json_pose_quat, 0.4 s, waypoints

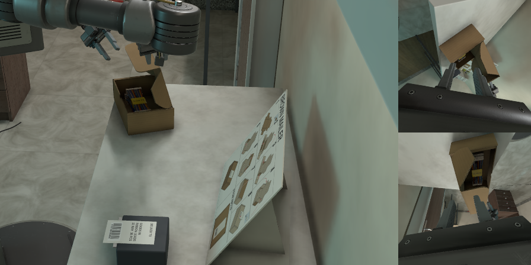R 454 -128 251, 19 55 -82, -98 12 -14, 39. L 414 201 131, 24 -86 -45, 64 -21 74, 39. Base. Camera -103 -1604 1010, 36 76 -54, 91 -41 3
{"right": {"position": [0.454, -0.128, 0.251], "rotation": [0.267, -0.648, 0.699, 0.145], "gripper": 0.039}, "left": {"position": [0.414, 0.201, 0.131], "rotation": [0.517, 0.772, 0.360, -0.085], "gripper": 0.039}, "base": [0.000, 0.000, 0.000]}

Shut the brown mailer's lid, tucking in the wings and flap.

{"right": {"position": [0.461, -0.214, 0.179], "rotation": [0.384, -0.620, 0.644, 0.231]}, "left": {"position": [0.495, 0.183, 0.159], "rotation": [0.403, 0.715, 0.514, -0.249]}, "base": [0.000, 0.000, -0.001]}
